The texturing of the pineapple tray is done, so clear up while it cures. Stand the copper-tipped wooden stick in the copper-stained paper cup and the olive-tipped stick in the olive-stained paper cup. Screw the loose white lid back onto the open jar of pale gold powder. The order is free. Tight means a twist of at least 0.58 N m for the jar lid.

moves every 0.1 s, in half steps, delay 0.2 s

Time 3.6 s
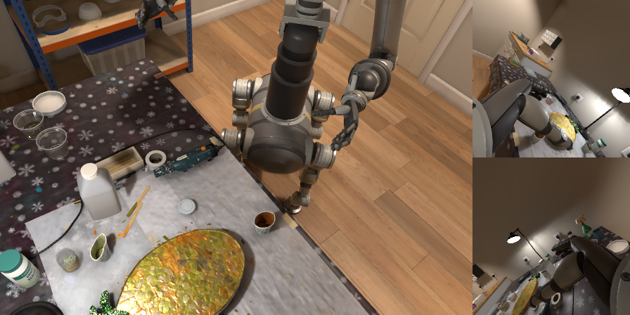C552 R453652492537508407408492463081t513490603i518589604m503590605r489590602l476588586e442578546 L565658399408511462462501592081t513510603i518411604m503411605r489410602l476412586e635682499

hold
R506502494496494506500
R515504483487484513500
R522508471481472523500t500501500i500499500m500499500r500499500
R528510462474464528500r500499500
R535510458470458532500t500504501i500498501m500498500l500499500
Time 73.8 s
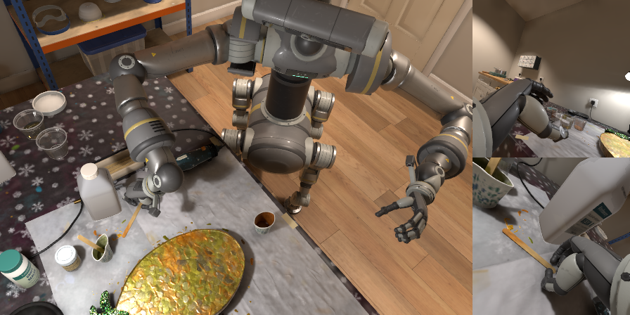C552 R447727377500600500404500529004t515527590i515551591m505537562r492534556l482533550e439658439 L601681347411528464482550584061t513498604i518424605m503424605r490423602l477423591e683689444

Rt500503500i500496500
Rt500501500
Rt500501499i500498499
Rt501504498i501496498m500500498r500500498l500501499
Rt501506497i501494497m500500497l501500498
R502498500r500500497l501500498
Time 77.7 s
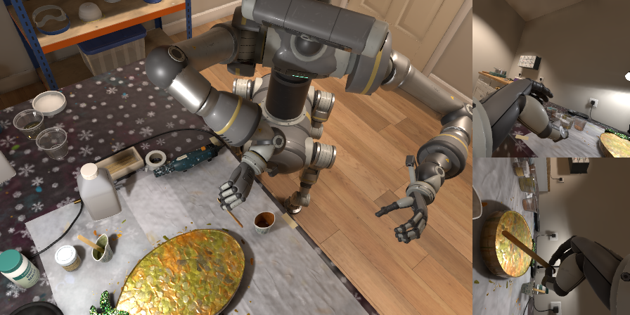C552 R504692362424560475506468405001t515529591i515547592m505538553r492535548l482534543e470631412 L601681347411528464482550584061t513498604i518424605m503424605r490423602l477423591e683689444

R557480488518450527500e482520505
R553482487516452525500e482524505
R545486489515458523500e488512505
R533502492509470517500
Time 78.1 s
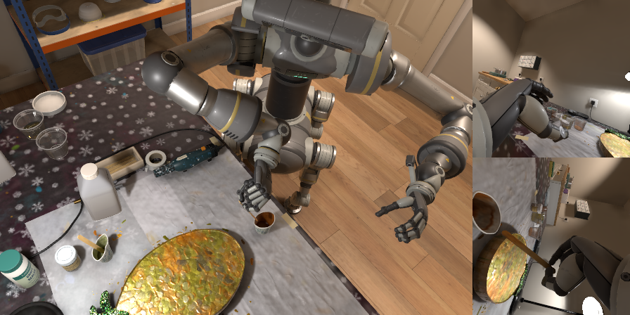C552 R519687358427548451550488414001t515529591i515547592m505538553r492535548l482534543e466637413 L601681347411528464482550584061t513498604i518424605m503424605r490423602l477423591e683689444

R518516495505482508500
R506518496504492504500
hold
hold
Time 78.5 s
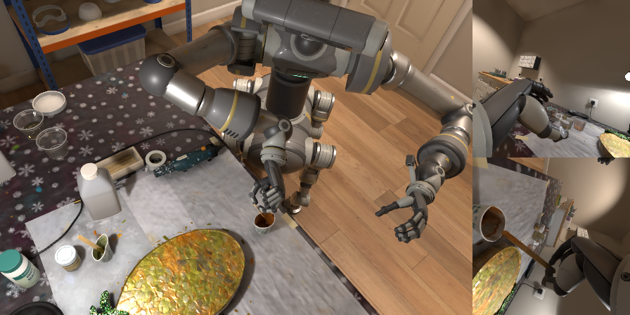C552 R525688356433544440566499425001t515529591i515547592m505538553r492535548l482534543e466638413 L601681347411528464482550584061t513498604i518424605m503424605r490423602l477423591e683689444

hold
R504518502
R508538506
R509550509
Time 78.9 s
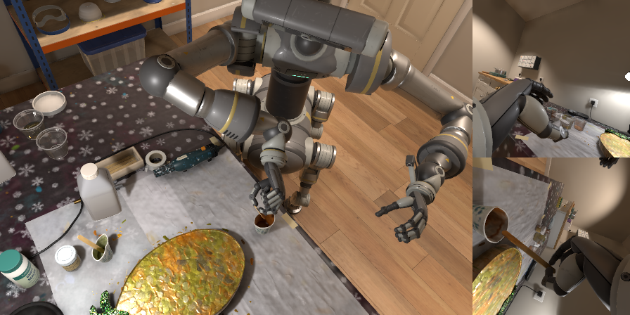C552 R525688356433544440567499425001t515529591i515547592m505538553r492535548l482534543e466638413 L601680347411528464482550584061t513498604i518424605m503424605r490423602l477423591e683689444

R510552507e517528481
R510548507500500502500e519524483
R508540504e515522487
R504522504
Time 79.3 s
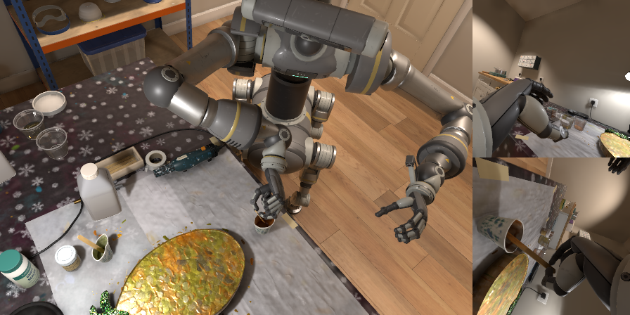C552 R527697358433544440567499425001t515529591i515547592m505538553r492535548l482534543e469644409 L601681347411528464482550584061t513498604i518424605m503424605r490423602l477423591e683689444

hold
hold
hold
Rt500505497i501495497r500501499l500501500
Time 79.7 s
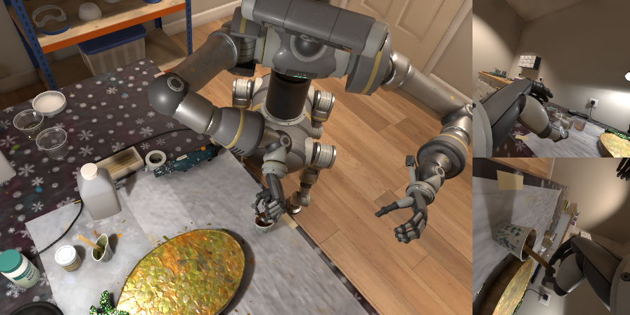C552 R528703359433544440567500425001t515529591i515547592m505538553r492535548l482534543e471647407 L601681347411528464482550584061t513498604i518424605m503424605r490423602l477423591e683689444

Rt500502499i500498499r500501500
Rt500499500i500501500r500499500l500499500
Rr500499500l500499500
Rt500498500i500502500
Rt500496500i499505500m500499504r500500503l501499503
